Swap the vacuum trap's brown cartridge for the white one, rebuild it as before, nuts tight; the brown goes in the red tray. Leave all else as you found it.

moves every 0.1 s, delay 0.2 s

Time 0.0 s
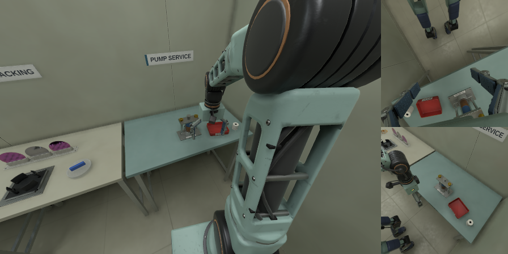C541 R521615363500600500402500481138e527505285

hold
B504497500
B515490500
B528482500
B538476500
B542473501
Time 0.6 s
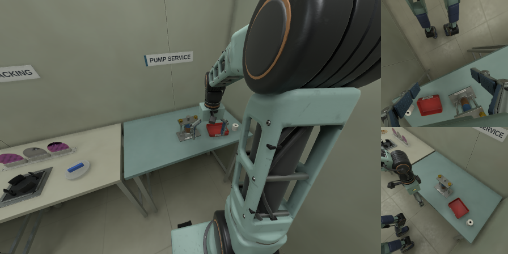C541 R521614364500600501402500481138e526505284

B539475501
B531480500
B517489500
hold
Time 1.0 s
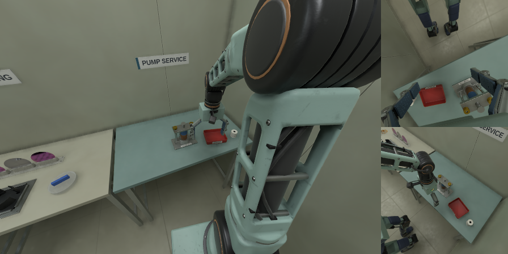C541 R521615363500600500402500481138e526505282

hold
hold
hold
hold
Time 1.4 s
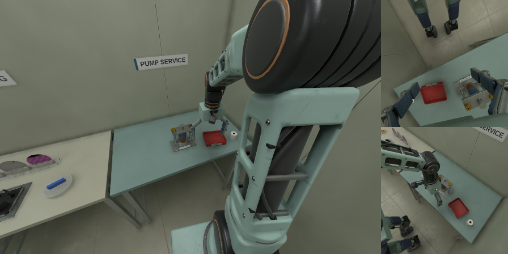C541 R521614363500600500402500481138e527505285

hold
R496493503500509500460
R491486506500519500460
R482486512500529500460
R475490517500536500460
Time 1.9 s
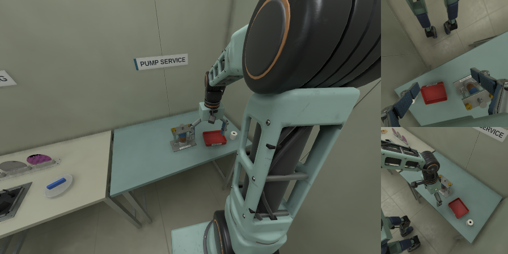C541 R520614364500600500401500486137e526505285

R472494520500540500460
R472497519500542500460
R473500518500542500460
R474501519500542500472
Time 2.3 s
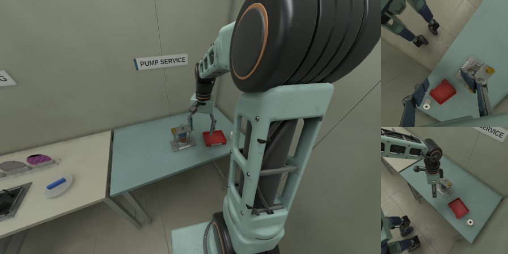C541 R511609370500600500407500536086e524506289

R474502518500543500500
R474503518501543500500
R474503517501542500500
R474504517501543501500
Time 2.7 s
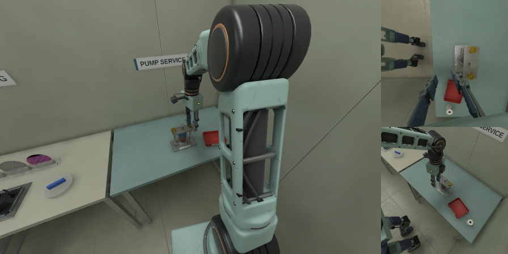C541 R499609378500600499447501585044e518510298

R474505518501543500500
R474506519501542500500
R472508519501542500500
R472510519501541500500
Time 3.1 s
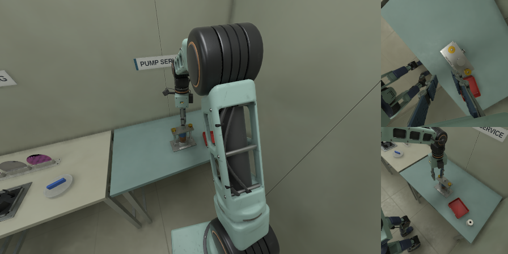C541 R488611386500600500508500600044e510515305

R475511517501537500500
R479513514500531500500
R489514508500519500500
R495514503501508501500
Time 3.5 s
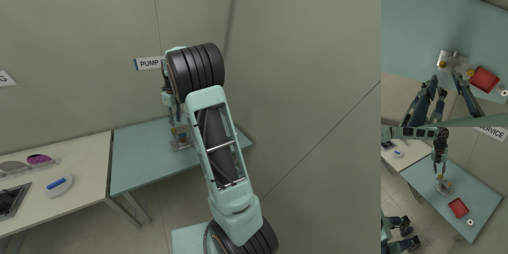C541 R476615393500600500563500578044e500522312

R500508501
hold
R500500500500500500500
hold
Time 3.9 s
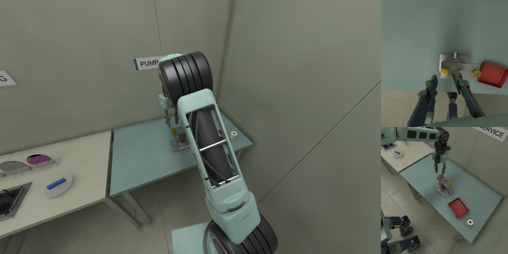C541 R473620396500600500576500566044e497525315

hold
hold
R500507500
R499514501
